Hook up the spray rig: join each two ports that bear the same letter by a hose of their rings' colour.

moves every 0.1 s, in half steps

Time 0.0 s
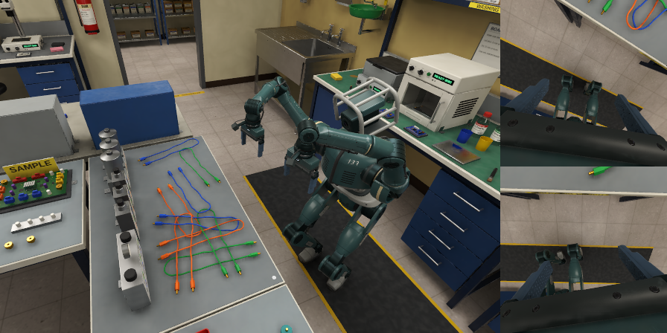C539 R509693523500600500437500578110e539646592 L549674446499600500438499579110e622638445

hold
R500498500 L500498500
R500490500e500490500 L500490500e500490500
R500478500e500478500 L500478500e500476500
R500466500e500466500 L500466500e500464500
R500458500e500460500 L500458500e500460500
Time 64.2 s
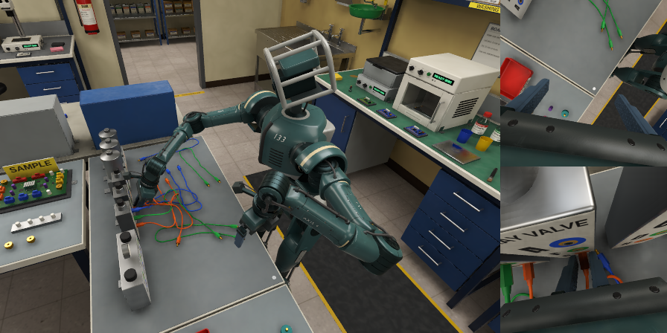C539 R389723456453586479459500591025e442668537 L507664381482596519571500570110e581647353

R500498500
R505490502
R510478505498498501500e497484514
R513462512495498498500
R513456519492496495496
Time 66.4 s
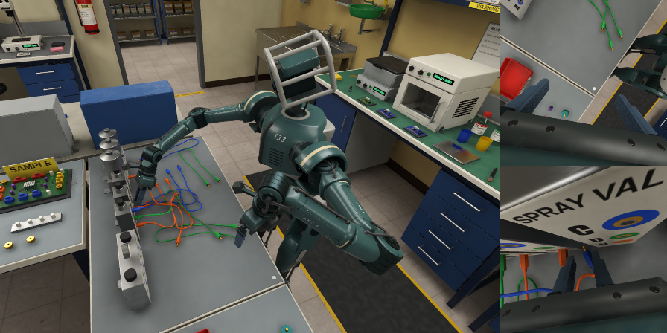C539 R387725465468583455452526584027e445670552 L507664381482596519571500570110e582646353

R500534500
R500528500502500499495
R498516505508500504500e495492491
R496508508516500509500e494488489
R493502511525500516500
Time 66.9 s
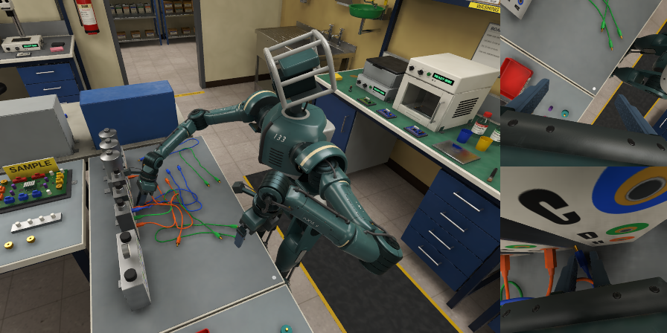C539 R387731466465585460451520585022e445671550 L507664381482596519571500570110e582646353

R496506512530500517500
R495506510524500513500
R496508508515500507500
R498506505
hold
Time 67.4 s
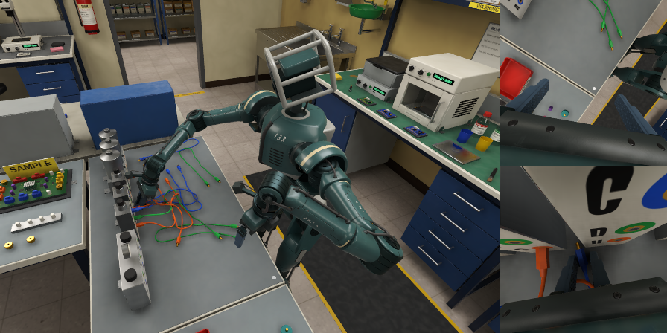C539 R386732468457587475450500587022e444670546 L507664381482596519571500570110e582646353

hold
R501504502500500500478
hold
R499504503
hold
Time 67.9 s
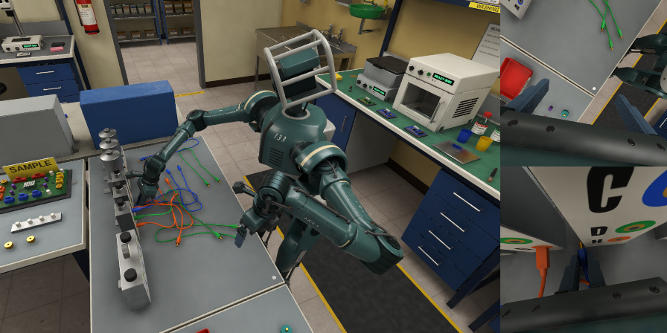C539 R386732468457587475450500587014e444670547 L507664381482596519571500570110e582646353

hold
hold
R503490503
R508472504
R512446504
R517430506
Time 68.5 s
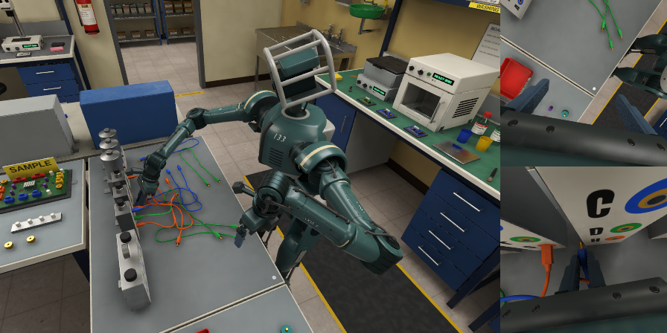C539 R387727469457587475450500587014e444668549 L507665381482596519571500570110e582646353

R525420504e496462525
R532414499e496462518
R545412488500502500500e495462508
R558414472
R571422457499504498500
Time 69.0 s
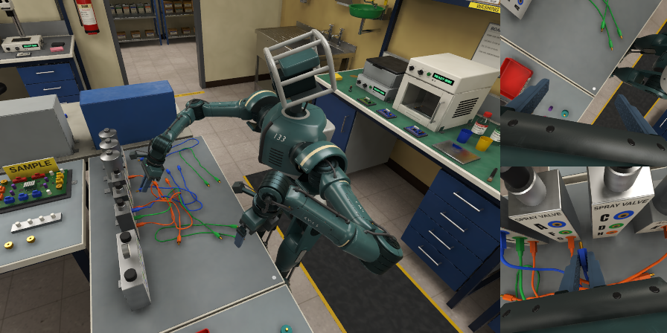C539 R397705467456586475451500587014e443659553 L507665381482597519571500570110e582646353

R577430444
R582448434502504499500
R582466423502504499500e487480424
R574486413500506500500
R564504408500506500500
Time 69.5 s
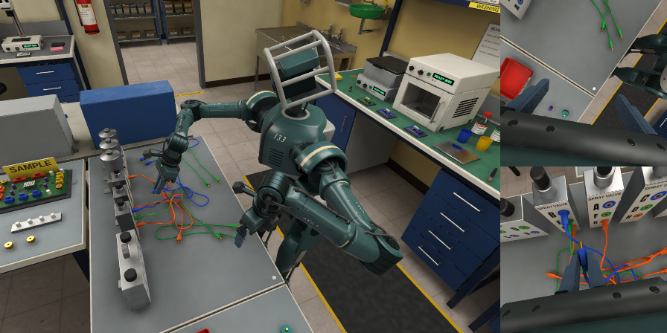C539 R418693449456587477454500589014e440654536 L507665381482596519571500570110e581647353

R551530407500504500500
R540552406500504500500
R526570409
R516578411498504501500e527530411
R506582417
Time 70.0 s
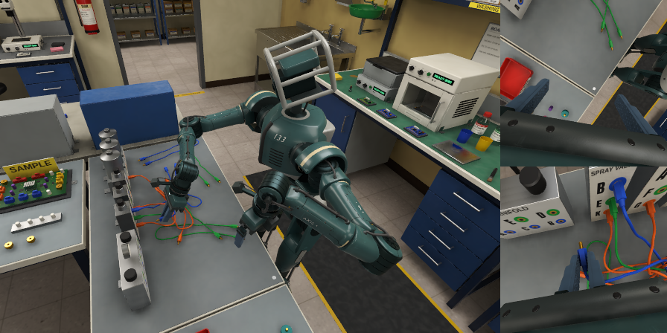C539 R427707425455587480458500591014e444661511 L507664381482597519571500570110e581646353

R498578424498502501500
R487568441
R478550457
R476532475498500501500
R480518486
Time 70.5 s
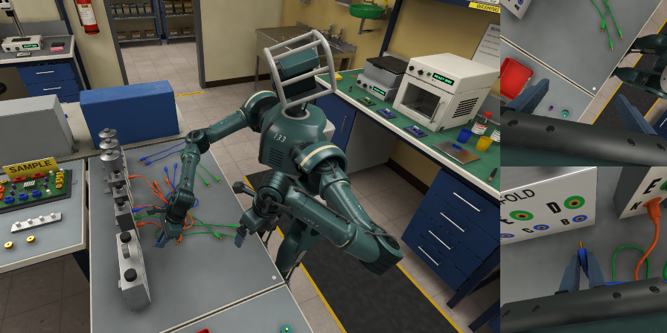C539 R424723411455587480459500591014e452668497 L507664381482597519571500570110e582646353

hold
hold
hold
hold
R482500498496502508500
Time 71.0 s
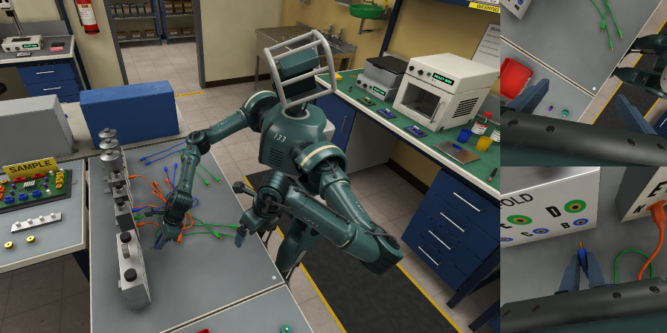C539 R422724410454586479459500591014e452668496 L507664381482596519571500570110e582646353

R467500497495504515500
R466500495495504510500
R474500493
R480500492
R482500492
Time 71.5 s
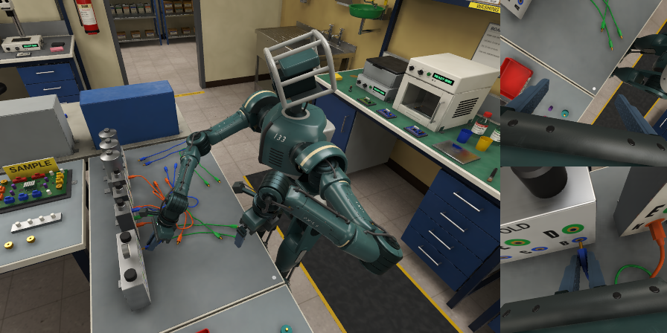C539 R415724409449583478461500592014e453668495 L507664381482596519571500570110e582646353

R479498491
R477498489499500503500
R470502488497498510500
R465502487494498513500
R463498486500500500500
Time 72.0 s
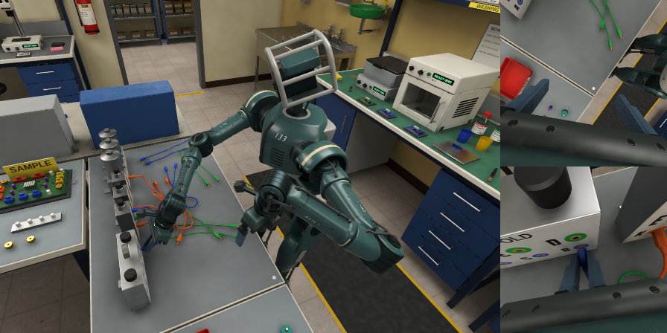C539 R413724408447582478461500592014e455668493 L508664382481596519571500570110e582646353

R458494484503504486500
R458496484499504498500
R465500487492500518500e498496505
R481500494490498519500
R498498501493498509500
